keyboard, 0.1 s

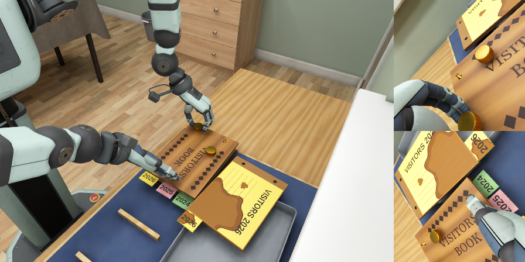R -55 449 436, 71 3 70, 22 94 -26, 26, tips 46 87 62, 22 121 81, 4 129 85, -14 119 85. L 5 526 591, -1 100 -1, -94 0 33, 23, tips 12 -23 104, 20 -60 105, 5 -58 105, -9 -36 46. Base. Camera 595, 0 68 73, 100 -1 0

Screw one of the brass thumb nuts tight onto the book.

R> z3 L> q6 index 0 -1 0 middle 0 -1 0
